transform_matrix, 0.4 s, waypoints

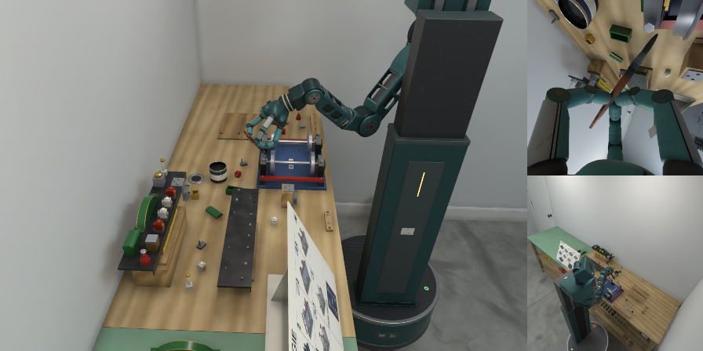R -191 553 172, -61 50 -61, -64 -77 0, 5, tips 0 -16 136, 8 4 137, -7 4 137. Base. Camera -1317 496 854, 81 2 -58, 3 -100 1
matrix: 0.474 -0.636 -0.609 -0.191 -0.390 -0.772 0.503 0.553 -0.790 -0.001 -0.614 0.172; gripper: 0.005; thumb: 0.000 -0.016 0.136; index: 0.008 0.004 0.137; middle: -0.007 0.004 0.137
base: 0.000 0.000 0.000

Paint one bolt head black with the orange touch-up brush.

matrix: 0.474 -0.636 -0.609 -0.192 -0.390 -0.772 0.503 0.554 -0.790 -0.001 -0.613 0.173; gripper: 0.000; thumb: 0.000 -0.012 0.134; index: 0.002 0.001 0.133; middle: -0.001 0.001 0.133
